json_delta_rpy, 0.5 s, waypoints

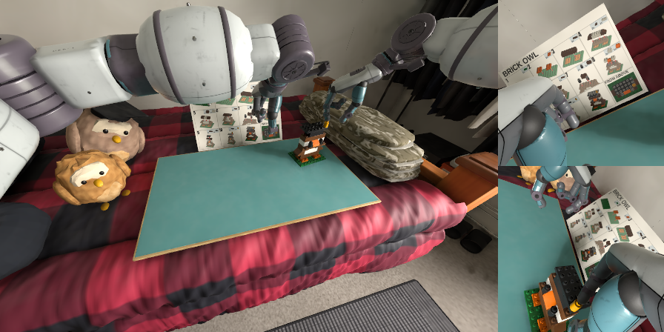R 764 -410 209, 0 0 -100, 52 86 0, 13, tips 21 35 153, 23 84 155, 9 54 93. L 748 -145 206, 1 0 -100, -98 -22 -1, 38, tips 22 -18 143, 22 -98 145, 9 -54 93. Camera 263 -14 481, 73 -12 -68, -16 -99 0

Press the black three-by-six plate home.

{"right": {"position": {"x": 0.2, "y": 1.2, "z": 2.8}, "rotation": {"roll": -0.2, "pitch": 0.1, "yaw": 0.0}, "thumb": {"thumb_x": 0.3, "thumb_y": 0.7, "thumb_z": 0.0}, "index": {"index_x": -0.1, "index_y": -1.9, "index_z": -0.3}, "middle": {"middle_x": -0.9, "middle_y": -0.3, "middle_z": -0.2}}, "left": {"position": {"x": -0.1, "y": 0.3, "z": 0.4}, "thumb": {"thumb_x": -0.4, "thumb_y": -0.4, "thumb_z": 0.3}, "index": {"index_x": -0.1, "index_y": -0.2, "index_z": 0.2}, "middle": {"middle_x": 0.0, "middle_y": 0.0, "middle_z": -0.4}}}
